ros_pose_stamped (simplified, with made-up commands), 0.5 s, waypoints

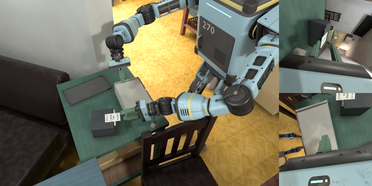R 594 -71 141, 4 49 -87, 100 -7 1, 0. L 662 117 97, 90 -35 -26, 25 -10 96, 34. Base. Camera 837 669 856, -29 -63 -72, -91 42 0
right_pose: {position: {x: 0.5937, y: -0.0715, z: 0.1408}, orientation: {x: -0.706, y: -0.660, z: -0.190, w: 0.173}}
right_gripper: {position: 0.0000}
left_pose: {position: {x: 0.6623, y: 0.1174, z: 0.0968}, orientation: {x: 0.658, y: 0.447, z: 0.341, w: 0.501}}
left_gripper: {position: 0.0343}
base: {forward: 0.0000, left: 0.0000, turn_left: 0.000}

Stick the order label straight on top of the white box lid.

right_pose: {position: {x: 0.5938, y: -0.0715, z: 0.1410}, orientation: {x: -0.706, y: -0.660, z: -0.190, w: 0.173}}
right_gripper: {position: 0.0004}
left_pose: {position: {x: 0.6881, y: 0.1079, z: 0.0844}, orientation: {x: 0.654, y: 0.448, z: 0.349, w: 0.500}}
left_gripper: {position: 0.0283}
